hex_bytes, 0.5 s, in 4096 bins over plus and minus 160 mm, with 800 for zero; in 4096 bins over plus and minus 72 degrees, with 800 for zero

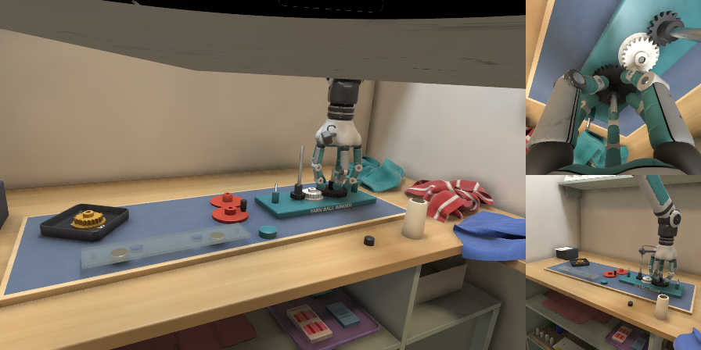R 181 224 768, 0 100 0, -16 0 99, 38, tips 0 -24 146, 30 -10 152, 17 22 148, -17 24 148, -31 -10 152. Camera 289, 1 27 96, 100 -5 0

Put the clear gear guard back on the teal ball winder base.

8017FF3A9800800800B0A8007E380084E7F27FE83884C80C7C38508117C87E87FF
